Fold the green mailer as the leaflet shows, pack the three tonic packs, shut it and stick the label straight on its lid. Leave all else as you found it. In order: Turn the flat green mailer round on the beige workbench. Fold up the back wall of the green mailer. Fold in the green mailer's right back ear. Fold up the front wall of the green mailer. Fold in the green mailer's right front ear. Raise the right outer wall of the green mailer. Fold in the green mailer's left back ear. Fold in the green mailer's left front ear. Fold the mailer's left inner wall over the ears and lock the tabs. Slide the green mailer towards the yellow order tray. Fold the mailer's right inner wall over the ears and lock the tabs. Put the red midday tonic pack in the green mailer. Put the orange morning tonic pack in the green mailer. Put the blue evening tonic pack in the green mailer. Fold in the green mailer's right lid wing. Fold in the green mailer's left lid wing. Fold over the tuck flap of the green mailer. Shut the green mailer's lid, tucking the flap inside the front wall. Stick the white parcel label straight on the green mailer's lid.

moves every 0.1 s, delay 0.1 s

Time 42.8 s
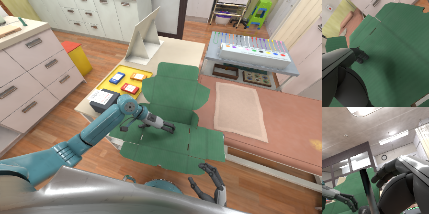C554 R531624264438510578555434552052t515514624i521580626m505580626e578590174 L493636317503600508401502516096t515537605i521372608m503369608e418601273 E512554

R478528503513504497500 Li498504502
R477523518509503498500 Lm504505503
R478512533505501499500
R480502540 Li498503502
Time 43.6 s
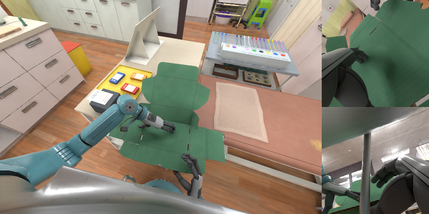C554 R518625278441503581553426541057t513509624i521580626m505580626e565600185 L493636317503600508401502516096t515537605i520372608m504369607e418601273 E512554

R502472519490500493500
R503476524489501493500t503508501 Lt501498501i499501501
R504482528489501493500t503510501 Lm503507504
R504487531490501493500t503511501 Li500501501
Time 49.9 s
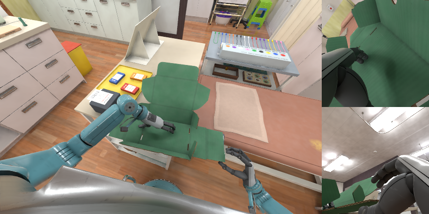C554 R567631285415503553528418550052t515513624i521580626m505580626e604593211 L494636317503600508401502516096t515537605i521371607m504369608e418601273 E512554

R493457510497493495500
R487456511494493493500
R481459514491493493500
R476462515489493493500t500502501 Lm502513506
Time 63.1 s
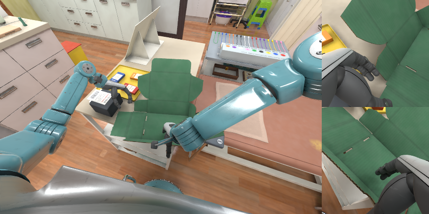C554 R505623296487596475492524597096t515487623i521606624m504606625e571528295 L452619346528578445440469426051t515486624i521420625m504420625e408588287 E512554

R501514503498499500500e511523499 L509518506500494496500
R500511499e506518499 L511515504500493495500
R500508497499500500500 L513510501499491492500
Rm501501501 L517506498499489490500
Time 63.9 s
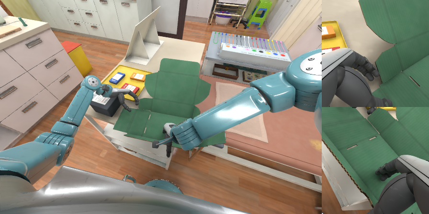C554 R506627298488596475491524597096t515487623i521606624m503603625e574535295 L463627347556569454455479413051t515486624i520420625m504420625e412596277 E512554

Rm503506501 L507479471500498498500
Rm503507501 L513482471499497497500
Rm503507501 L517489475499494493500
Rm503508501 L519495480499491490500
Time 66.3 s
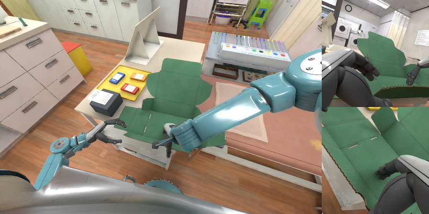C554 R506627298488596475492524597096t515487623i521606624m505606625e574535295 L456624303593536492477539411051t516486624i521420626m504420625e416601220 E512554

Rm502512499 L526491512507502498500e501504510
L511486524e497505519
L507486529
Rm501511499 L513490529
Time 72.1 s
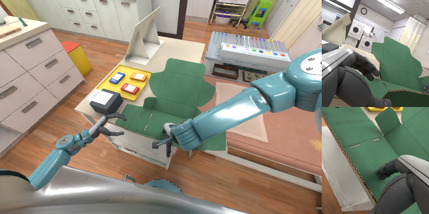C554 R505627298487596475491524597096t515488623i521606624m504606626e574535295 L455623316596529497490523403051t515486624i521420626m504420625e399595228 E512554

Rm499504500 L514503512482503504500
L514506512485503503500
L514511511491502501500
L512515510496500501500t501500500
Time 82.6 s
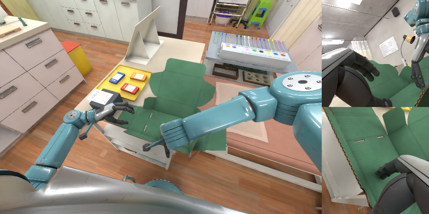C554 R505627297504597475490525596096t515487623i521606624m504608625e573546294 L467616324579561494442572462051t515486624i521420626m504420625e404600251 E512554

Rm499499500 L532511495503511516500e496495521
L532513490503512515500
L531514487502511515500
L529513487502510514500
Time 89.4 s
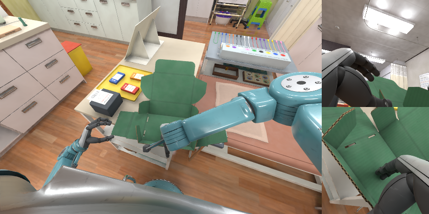C554 R505627298504597477491524597096t516488623i521606624m504606626e573547294 L441619308597507521506582443051t515486624i521420626m504420625e416604229 E512554

hold
hold
hold
hold
L500501501
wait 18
Rm501507498
hold
Rm501507499
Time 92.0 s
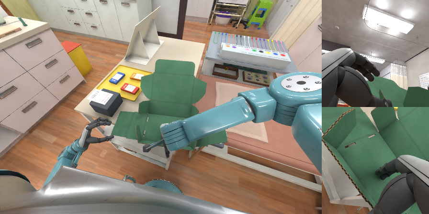C554 R505628298504597477491524597096t516488623i521606624m504607625e573547294 L441620308597508521506582443051t515486624i521420626m504420625e416604230 E512554

hold
hold
hold
hold
Rm501507501
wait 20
Rm500508499
hold
hold
hold
hold
hold
hold
Rm501507499
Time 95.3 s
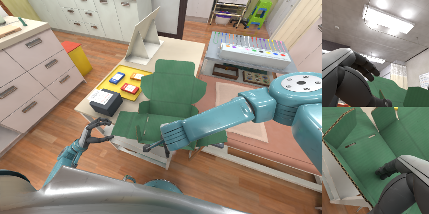C554 R505628298504597477491524597096t516488623i521606624m504606625e573547294 L441620308597508521506582443051t515486624i521420626m504420625e416604230 E512554

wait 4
Rm501507500
hold
hold
hold
Rm501507500
hold
Lt500501500i500499500
Lt500505501i500494501m500496500
Lt500513501i500485501m500489501
Lt500521500i500479499m500480501
Lt500520498i500481497m500478500
Rm501507500
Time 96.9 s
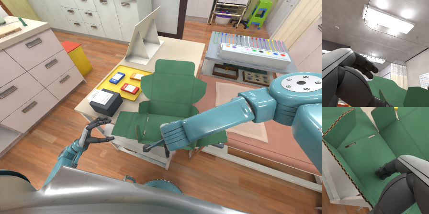C554 R505628298504597477491524597096t516488623i521606624m504606625e573547294 L441620308597508521506582443084t515503625i521402626m504406627e416604230 E512554

Lt500506498
Lm501497499
hold
hold
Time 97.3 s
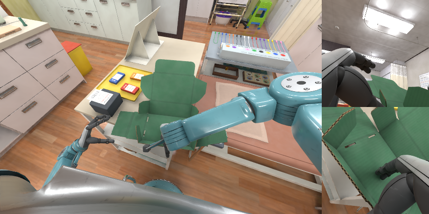C554 R505628298504597477491524597096t516488623i521606624m504606625e573547294 L441620308597508521506582443096t515512623i521394624m504394625e416604230 E512554

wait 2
L490511502500500499500
L482521505
Rm501507500 L490520513
L504512520
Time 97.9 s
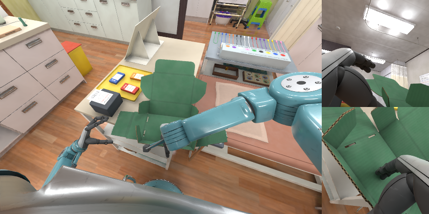C554 R505627298504597477491524597096t516488623i521606624m504606625e573547294 L437625310597506521507582443096t515512623i521394624m504394625e414605237 E512554

L511505524
L511499524
L508488517498501501500
Rm501508500 L505480509495501503500
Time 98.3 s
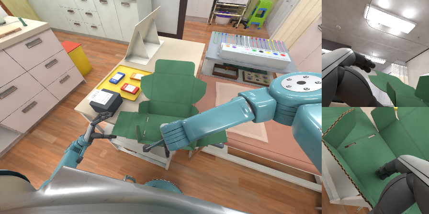C554 R505627298504597477491524597096t516488623i521606624m504606626e573547294 L441625319598507520506581442096t515512623i521394624m504394625e416606244 E512554

L505479507490502505500
L507483511486503507500t501500500e484492485
Rm501508499 L510486515484503507500e481491491
L511488517482502505500
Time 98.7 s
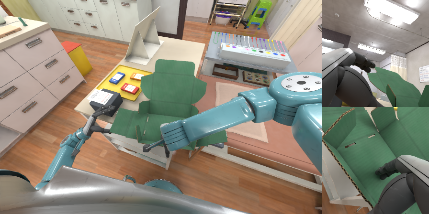C554 R505628298504597477491523597096t516488623i521606624m504606626e573547294 L444618323597518515498572430096t515513623i521394624m505394625e410603238 E512554

L511489517481502504500
L511490518482502505500
L512491518482501505500
L512493518481501504500t501498500
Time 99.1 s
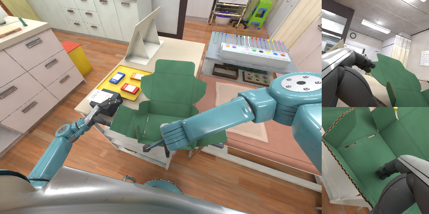C554 R505628298504597477491523597096t516488623i521606624m504606626e573547294 L449613330596528504490547412096t515513622i521394624m505394625e402599239 E512554

L513495518481500504500
L513496518481500505500t502497500
L513497517481500505500t502497501e473478524
L513497517481500504500t502496501e474476529
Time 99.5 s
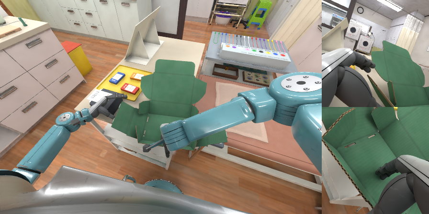C554 R505628298504597477491523597096t516488623i521606624m504607626e573547294 L455612337594535495487521403096t515512622i521394624m505394625e391592248 E512554

Rm501508498 L513498515481500504500t502495501
L513499514481500504500t502496501
L512501511481501504500
L512504509481501504500
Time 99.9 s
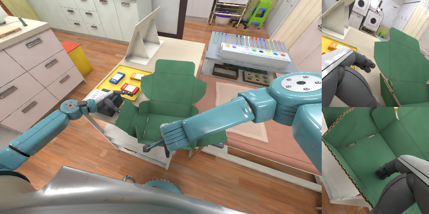C554 R505628298504597477491524597096t516488623i521606624m504607625e573547294 L459611342592537485485496401096t515508623i521394624m505394625e384582261 E512554

Rm500507500 L511505507481501503500t502499500
L511505506481501503500
L511505505481501504500
L511505505481501504500
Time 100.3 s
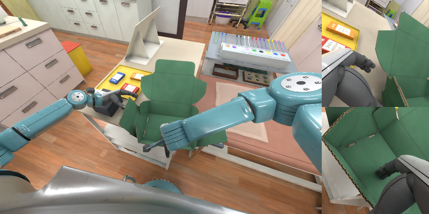C554 R505628298504597476491524597096t516488623i521606624m504607625e573547294 L464613344590535473484469406096t516508623i521394624m505394625e384577272 E512554

Rm501507500 L510506506481502503500
L511508507481503503500
L511509507481503503500
L510509506481504502500
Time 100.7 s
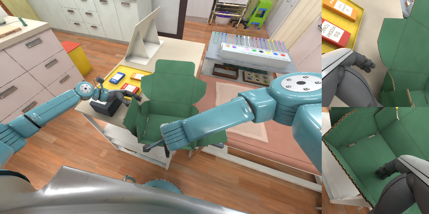C554 R505628298504597477491524597096t516488623i521606624m504607625e573547294 L469616346586529459483441421096t516508623i521394624m505394625e390577281 E512554

Rm501507500 L511509505483505502500
R502507499496499500500 L513508505486507501500
R504506500494492500500 L516505503492511498500
R507505501492486501500e516500496 L519502501498515495500
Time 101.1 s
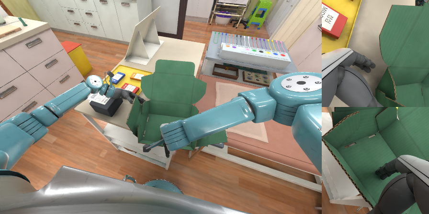C554 R505628298505597476489524596096t516488623i521606624m504606625e574546294 L473618347582521447477427436096t516509623i521394624m505394625e401579291 E512554

R509504502491482501500m501507500e521503494 L522501500501518494500
R509504502491481501500e518501495 L521500499502517494500
R509505502490481500500t499500500 L513497494506508496500
R509505503490481500500 L503493488509499497500
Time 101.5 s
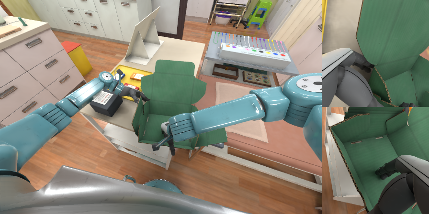C554 R509626299511595470462532587096t516488622i521606624m504607625e581545292 L481617345569516429456432442096t517509623i521394624m505394625e411580298 E512554

R508505503491481500500 L497491483511495497500
R508505503491482500500m502506500 L498490482510494497500t500499500
R508505504491482500500t498500500 L499493483507492494500
R508505504491482500500t498501500 L498495484503490491500t499499500
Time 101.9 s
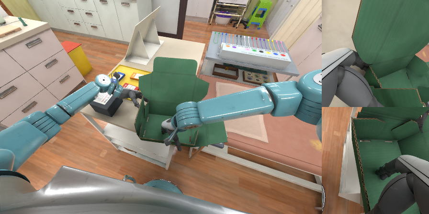C554 R511625301518593467444537574096t516488622i521606624m504606625e584542291 L480614339574522437458442430096t517508623i521393624m504393625e399582286 E512554

R506506502493488500500 L498497484500490490500e481505472
Rt498502500 L498498485499491490500e485504474
Rt498502500m501507500 L499500490499494493500m500503501
Rt498503500 Lm500504501
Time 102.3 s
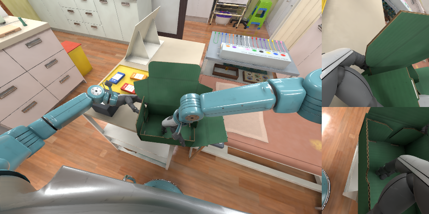C554 R513625302521592466434539564096t516489622i521606624m505606626e585541291 L480613333585511449461449424096t516507623i521394624m504390624e393584276 E512554

Rt498503500 Lm499506501
Rt498503500m500508499
Rm499508499 Lm500506501
Lm500507501
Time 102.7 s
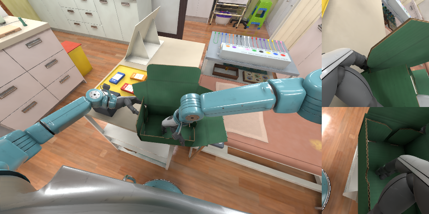C554 R513625302521592466434539564096t516491622i521606624m505606626e585541291 L480613333585511449461449424096t516508622i521394624m504391625e393584276 E512554

hold
Rm499508499 Lm500507501
Lm500507502
hold
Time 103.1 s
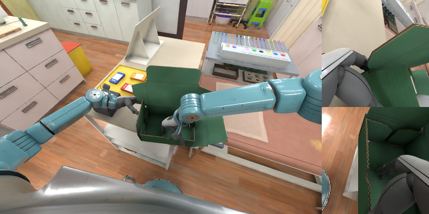C554 R513625302521592466434539564096t515492622i521606624m505606626e585541291 L480613333585511449461449424096t516508622i521394624m504392625e393584276 E512554

Lm500507502
Rm499508499
hold
Rm499508498
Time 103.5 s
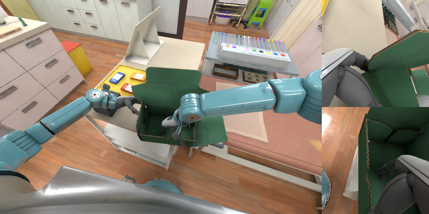C554 R513625302521592466433539564096t515492623i521606624m504607624e585541291 L480613333585511449461449424096t516508622i521394624m504394626e393584276 E512554

hold
Rm498508498
Rt499501501
hold
Rm499508500 Lm501505500
hold
Rt500502500
hold
Rm499507500
hold
hold
hold
Lm499504501
hold
hold
hold
Lm500504501
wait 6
Lm500503500
Rm499508499
hold
Rt499501500
hold
hold
hold
Lm499503501
hold
hold
L501501500
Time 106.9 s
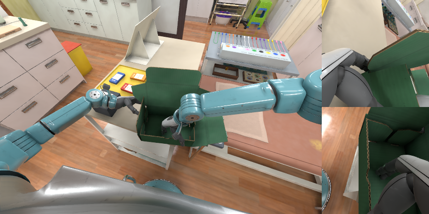C554 R513625302521592466433539564096t516492623i521606624m504606625e585541291 L480612333585510449461449424096t516507623i521394624m504393626e393584276 E512554

hold
hold
hold
Lm500503501
Rm498508499
hold
Lt501500500
hold
Rt498501500 Lm501504500
hold
hold
hold
Rm499508499 Lm500503501
Rt499501500
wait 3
Rt500500501
Lm499503500
hold
hold
Rm499508499 Lm499503501e503504498
Le510513493
L501501500e516519489
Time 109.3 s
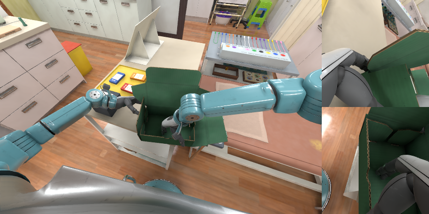C554 R513625302521592466433539564096t516491623i521606624m504607625e585541291 L480612332585511449461449424096t516507622i521394624m504393625e395587275 E512554

Lt500500501m500504501e520522488
Le523522489
Rm499508500 Le525521490
Rt499502500 Le528520491
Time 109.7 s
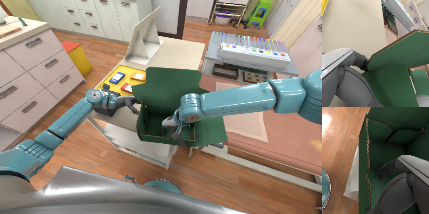C554 R513625302521592466433539564096t516491623i521606624m504607625e585541291 L480612332585511449461449423096t516508623i521394624m504394625e404595270 E512554

Le524515493
Lt500500499
Lt500499500m501504501
Rm499508499
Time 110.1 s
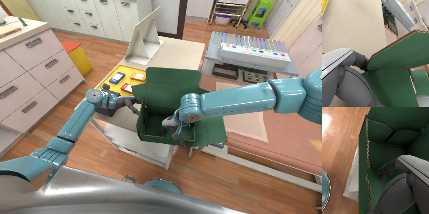C554 R513625302521592466433538564096t516492623i521606624m504606626e585541291 L480612333585511449461449423096t516508623i521394624m504394625e409599268 E512554

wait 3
Rm499508498 Lm500504500
hold
L501501499499500500500t499492503i500507502m500502500
L500500495500497499500t499486502i500513501m500501500
L500500492500494499500t499485501i500515501m499500500
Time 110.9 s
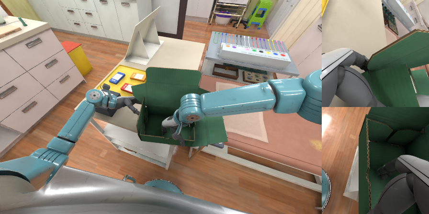C554 R513625302521592466433539564096t516491623i521606624m504607625e585541291 L480612332586510451462449423091t516503625i521400625m504392625e409599266 E512554

L503500493498492500500t500491499i500502500m500501500
Rm499508500 L506500497496492502500t500494499i500496500
L508501499497492503500t500495500i500499501
L509501500499491503500t502486500i499515501m500508501
